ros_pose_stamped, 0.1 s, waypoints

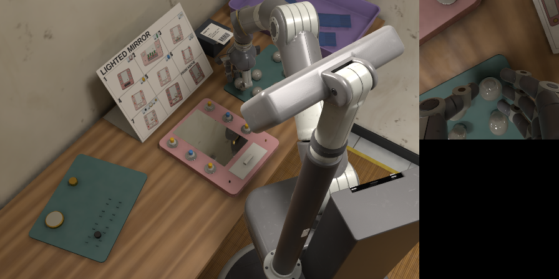R 696 -30 46, 0 0 -100, 100 2 0, 36, tips 0 -29 175, 30 26 177, 0 31 178, -30 26 177. Base. Camera -357 431 1270, 55 -18 -81, -31 -95 0
pose: {position: {x: 0.6960, y: -0.0301, z: 0.0458}, orientation: {x: 0.699, y: 0.716, z: 0.001, w: 0.000}}
gripper: {position: 0.0363}
thumb: {thumb_x: 0.0000, thumb_y: -0.0286, thumb_z: 0.1750}
index: {index_x: 0.0303, index_y: 0.0264, index_z: 0.1771}
middle: {middle_x: 0.0000, middle_y: 0.0310, middle_z: 0.1778}
ring: {ring_x: -0.0303, ring_y: 0.0262, ring_z: 0.1773}
base: {forward: 0.0000, left: 0.0000, turn_left: 0.000}

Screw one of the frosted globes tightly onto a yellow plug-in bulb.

pose: {position: {x: 0.6960, y: -0.0300, z: 0.0577}, orientation: {x: 0.702, y: 0.712, z: 0.000, w: 0.000}}
gripper: {position: 0.0211}
thumb: {thumb_x: 0.0000, thumb_y: -0.0245, thumb_z: 0.1741}
index: {index_x: 0.0303, index_y: 0.0245, index_z: 0.1772}
middle: {middle_x: 0.0000, middle_y: 0.0238, middle_z: 0.1769}
ring: {ring_x: -0.0303, ring_y: 0.0250, ring_z: 0.1772}
base: {forward: -0.0002, left: 0.0000, turn_left: 0.001}
